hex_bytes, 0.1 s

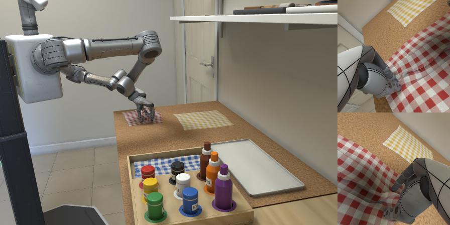R -146 548 1539, 0 100 0, 99 0 16, 24, tips 14 23 134, 17 79 135, 7 47 80, -11 44 71. L -203 543 1733, -2 100 0, -99 -2 -16, 0, tips 18 -47 134, 17 -60 137, 7 -48 68, -11 -47 60. Base. Camera 568, -1 32 95, 100 4 0

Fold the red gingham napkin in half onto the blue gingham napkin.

7FF80380C800800800CBC80182B7FD7FB7DB7FD800800800800800800800800800800800800FFF800800800800800800800800800800800800800800800
